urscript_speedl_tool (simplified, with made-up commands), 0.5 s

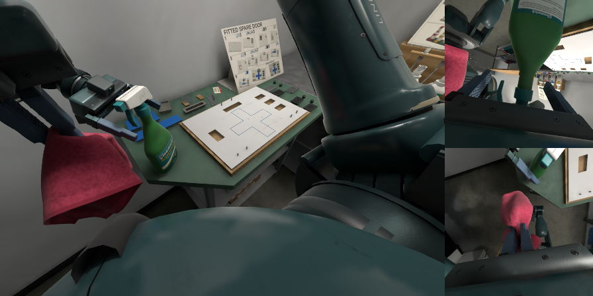R -193 134 126, -1 100 3, 77 -1 63, 8. L -190 230 291, 85 50 -15, 17 -1 99, 110. Base. Head -31 49. Camera 417, 0 76 65, 100 0 0

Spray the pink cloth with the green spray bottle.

right: speedl(in_tool([0.023, -0.042, 0.007, 0.00, -0.05, -0.04]), a=5)
right: rq_move(245)
left: speedl(in_tool([0.000, 0.000, 0.000, 0.00, 0.00, 0.00]), a=5)
left: rq_move(0)
set_base([0.000, 0.000, 0.000])
set_head([0.00, 0.00])
